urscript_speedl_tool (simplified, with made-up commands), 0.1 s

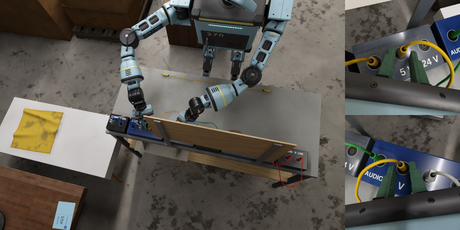R -298 1356 454, 19 75 -63, -96 1 -29, 25. L -108 1357 407, -46 76 -46, -71 0 70, 25. Base. Camera 1441, -11 93 35, 99 11 0

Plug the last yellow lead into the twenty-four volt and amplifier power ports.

right: speedl(in_tool([-0.030, -0.027, -0.095, -0.03, -0.15, -0.14]), a=5)
right: rq_move(198)
left: speedl(in_tool([-0.058, -0.020, -0.133, 0.00, -0.16, 0.12]), a=5)
left: rq_move(197)
set_base([0.000, 0.000, 0.00])
